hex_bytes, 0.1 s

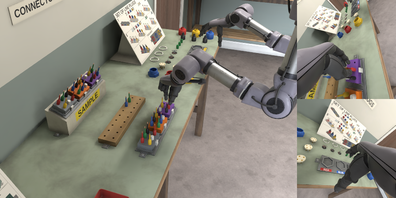R 321 644 1503, -19 97 13, -74 -23 63, 96, tips 15 -12 123, 26 105 124, 5 106 125, -16 106 122, -40 102 103. L 86 712 1047, -21 98 -4, 18 0 -98, 17, tips 15 -31 125, 22 -63 126, 5 -63 125, -11 -40 65, -27 -38 58. Base. Camera 786, 0 56 83, 100 0 0

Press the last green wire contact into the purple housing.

8008008008008008000008008008008008008008008008008008008008008008007547B27A07EC7FC79FD4F800800800800800800800800800800800800800800800800800800
